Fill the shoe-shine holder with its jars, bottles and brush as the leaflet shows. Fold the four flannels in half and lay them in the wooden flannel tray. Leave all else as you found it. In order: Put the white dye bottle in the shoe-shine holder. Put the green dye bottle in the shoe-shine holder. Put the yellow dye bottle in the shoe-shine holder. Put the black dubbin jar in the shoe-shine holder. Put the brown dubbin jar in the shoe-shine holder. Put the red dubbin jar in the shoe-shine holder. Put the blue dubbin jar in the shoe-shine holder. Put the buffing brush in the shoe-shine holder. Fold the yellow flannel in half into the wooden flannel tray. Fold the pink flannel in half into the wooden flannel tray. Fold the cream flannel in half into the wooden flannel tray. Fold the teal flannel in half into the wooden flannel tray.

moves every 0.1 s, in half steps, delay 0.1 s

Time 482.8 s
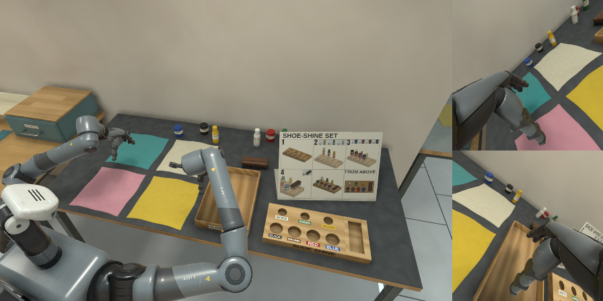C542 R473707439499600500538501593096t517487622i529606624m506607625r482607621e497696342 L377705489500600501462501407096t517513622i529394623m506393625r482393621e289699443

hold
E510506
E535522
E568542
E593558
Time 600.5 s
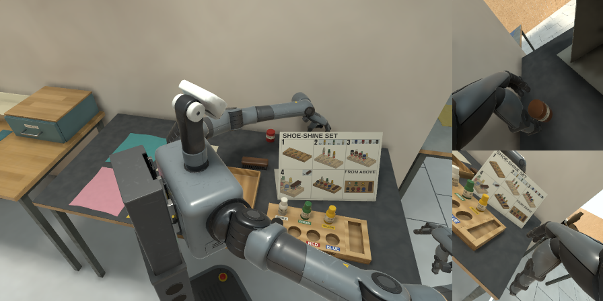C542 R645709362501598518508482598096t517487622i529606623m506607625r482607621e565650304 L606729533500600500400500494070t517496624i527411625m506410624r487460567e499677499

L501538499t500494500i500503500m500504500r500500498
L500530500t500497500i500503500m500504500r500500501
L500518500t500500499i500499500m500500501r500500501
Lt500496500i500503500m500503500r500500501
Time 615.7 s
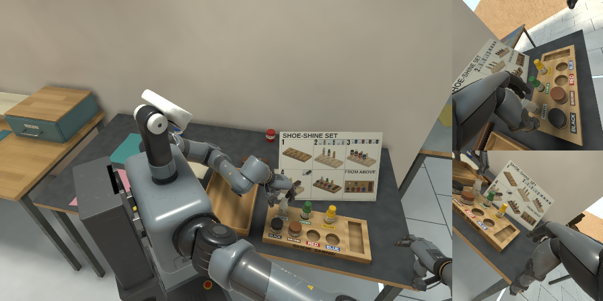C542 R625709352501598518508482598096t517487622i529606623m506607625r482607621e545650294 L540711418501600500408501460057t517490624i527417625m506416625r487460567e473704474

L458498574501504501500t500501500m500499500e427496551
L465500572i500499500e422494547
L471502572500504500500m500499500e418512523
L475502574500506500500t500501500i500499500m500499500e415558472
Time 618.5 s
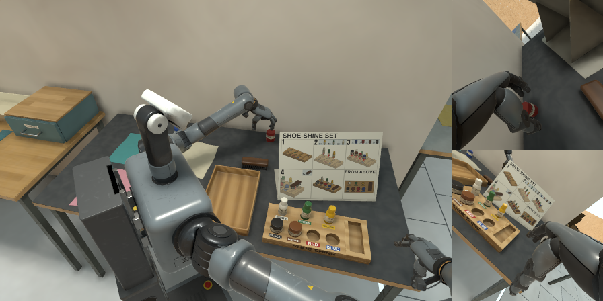C542 R625709352501598518508482598096t517487622i529606623m506607625r482607621e545650294 L538715537499599513400500494067t517495624i527412625m506411624r487460567e440701492

L544516564504508499500
L548526559
L541538547501506499500
L527544530
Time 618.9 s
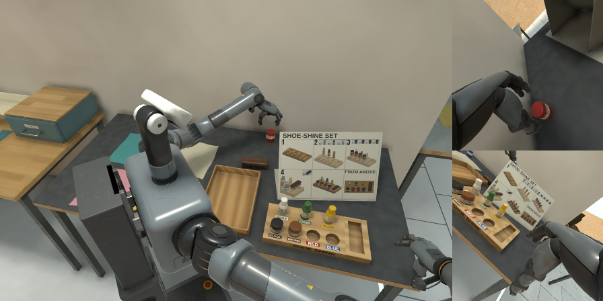C542 R625709352501598518508482598096t517487622i529606623m506607625r482607621e545650294 L548719550500599515400500500067t517495624i527412625m506411624r487460567e453693494

L513542513
L504534504
L500522500
hold
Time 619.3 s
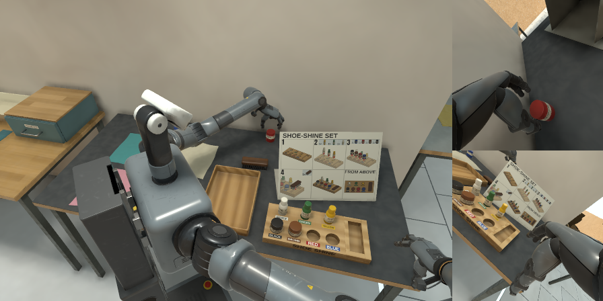C542 R625709352501598518508482598096t517487622i529606623m506607625r482607621e545650294 L550727553500599515400500501067t517495624i527412625m506411624r487460567e458692493

hold
hold
L501514507
L503532511t500499500i500502500m500502500
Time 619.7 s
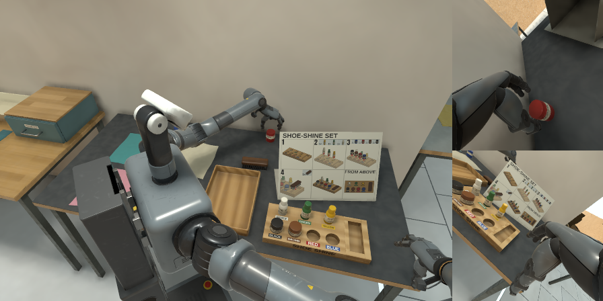C542 R625709352501598518508482598096t517487622i529606623m506607625r482607621e545650294 L550728553500599516400500501067t517495624i527412625m506411624r487460567e458692493

L504540507t500496500i500501500
L503540503t500498500
L500530500t500498500m500501500
L499518499t500493500i500504500m500504500r500500498
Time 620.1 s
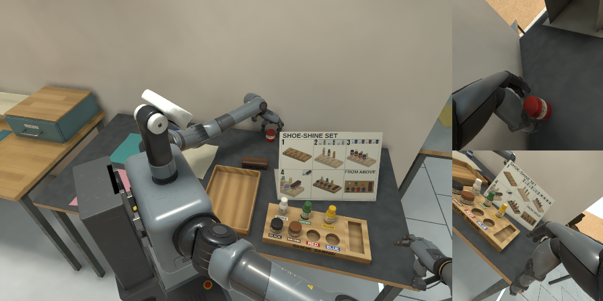C542 R625709352501598518508482598096t517487622i529606623m506607625r482607621e545650294 L551736555500599515400500501063t517492624i527413625m506413625r487460567e460693492

L499508499t500499500i500499500m500501500r500500499
Lt500494500i500503500m500504500
L500500500t500503500i500501500m500499500r500500501
Lt500499500m500503500
Lt500497500i500504500m500505500
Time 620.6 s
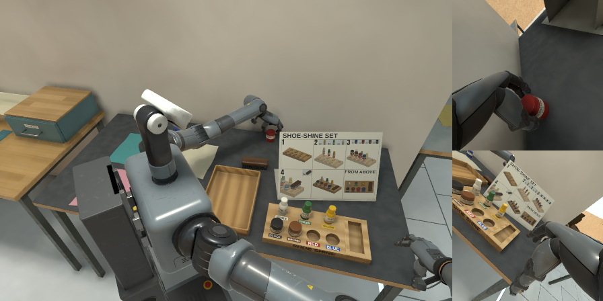C542 R625709352501598518508482598096t517487622i529606623m506607625r482607621e545650294 L551738554500599516400500501057t517489624i527415625m506416625r487460566e460694491

Lm500505500
Li500504500m500505500
Lt500496500i500505500m500505500
Lt500496500i500505500m500505500
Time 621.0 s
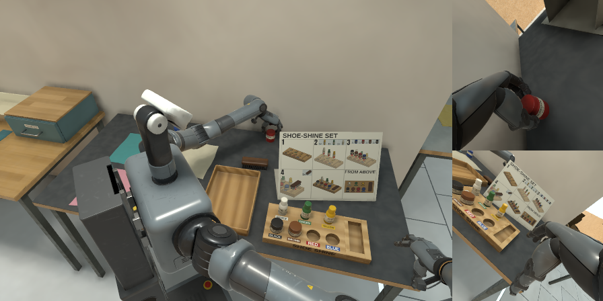C542 R625709352501598518508482598096t517487622i529606623m506607625r482607621e545650294 L551738554500599516400500501049t517486624i527419625m506422625r487460566e460694491

Li500505500m500505500
Lt500496500i499505500m500502500
Lt500501500i499506500m500500499
Li500503500m500499500
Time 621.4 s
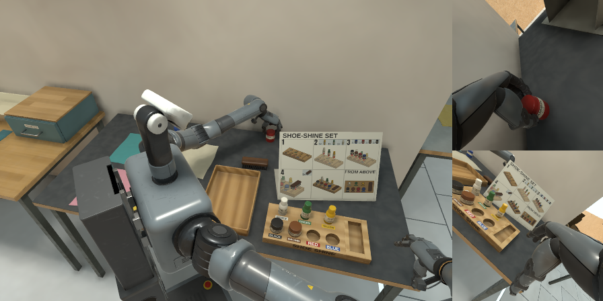C542 R625709352501598518508482598096t517487622i529606623m506607625r482607621e545650294 L551738554500599516400500501042t517483624i526425625m506425625r487460566e460694491

Lt500494499i500503499m500504499
Lt501486498i500504499m500507499r500500497
Lt501481496i500507498m500509498
Lt501485498i500506499m500506499r500500497
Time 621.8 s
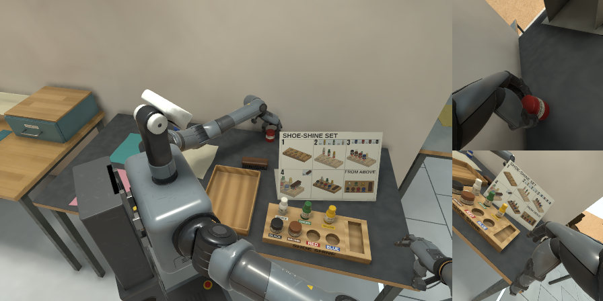C542 R625709352501598518508482598096t517487622i529606623m506607625r482607621e545650294 L551738554500599516400500501040t517482624i526426625m506426624r487460565e460694491

Li499507499m500507499r500500497
Lt501486498m500508498r500500497
hold
L500496500t502485497i499508499r500500497
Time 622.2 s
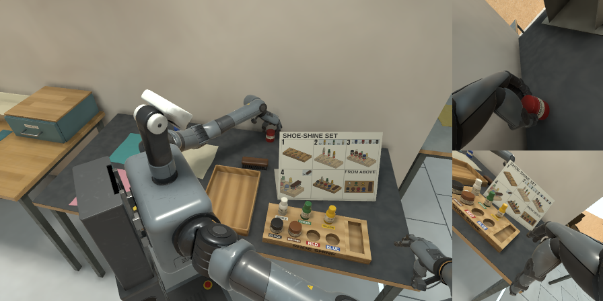C542 R625709352501598518508482598096t517487622i529606623m506607625r482607621e545650294 L551738554500599516400500501039t517482624i526426625m506426625r487460561e460694491

L499478499t502484497
L497458494r500499497
L491446486500498500500
L484446476500496500500r500499498
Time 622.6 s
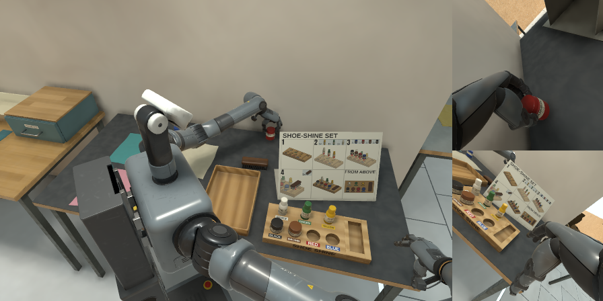C542 R625709352501598518508482598096t517487622i529606623m506607625r482607621e545650294 L550732554500599516400500501039t517481624i526426625m506427625r487459558e459693492

L474450460500494500500
L464458451499492501500
L456466442499490501500t501484497r500499499
L452470432500490500500
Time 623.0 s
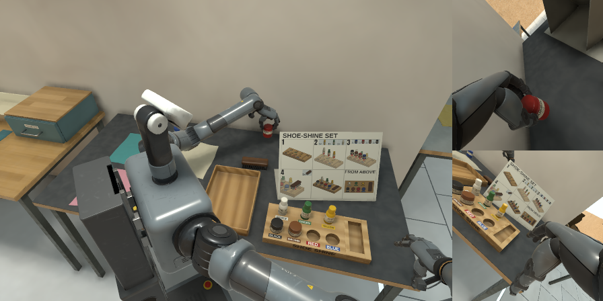C542 R625709352501598518508482598096t517487622i529606623m506607625r482607621e545650294 L544722545499599516400500496039t517481624i526426625m506427625r487458557e450697493

L450474428500490500500
L453478428499490501500
L460484429499490501500
L466488429499490501500
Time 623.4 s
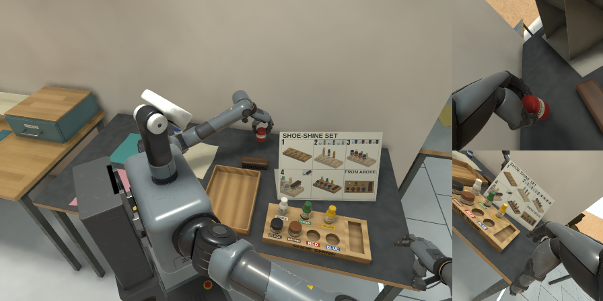C542 R625709352501598518508482598096t517487622i529606623m506607625r482607621e545650294 L534717530498599516401500488039t517481624i526426625m506427625r486458556e437704490

L469492429499488501500
L470492428499488501500
L471492427497488500500
L471494427497488500500
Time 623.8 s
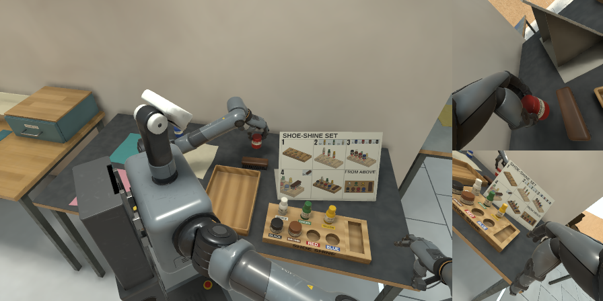C542 R625709352501598518508482598096t517487622i529606623m506607625r482607621e545650294 L528715514497599516402500479039t517481624i526426625m506426625r486458556e429709485

L473494425499488501500
L474494427500488500500e487520476
L477496427500488500500
L480496427499490501500
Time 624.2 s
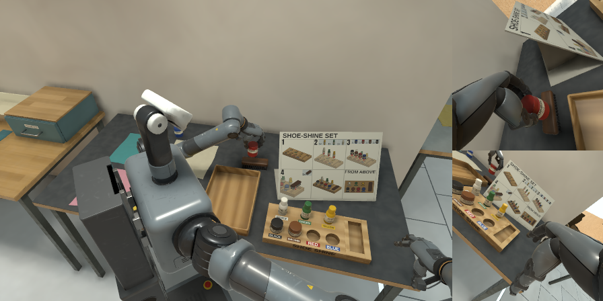C542 R625709352501598518508482598096t517487622i529606623m506607625r482607621e545650294 L522714498496599515405501470039t517481624i526426625m506426625r486458556e424713480

L488496426499492501500
L496496428500494500500
L505498426500494500500
L514498424499494501500
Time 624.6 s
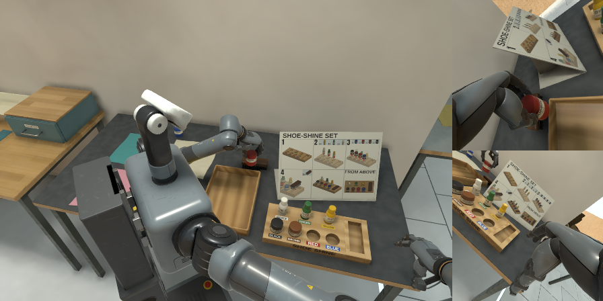C542 R625709352501598518508482598096t517487622i529606623m506607625r482607621e545650294 L520713482495599515407501464039t517481624i526426625m506426625r486458556e424715477

L520496424499494501500
L522496424499494501500
L524498422500494500500
L522498421500494500500
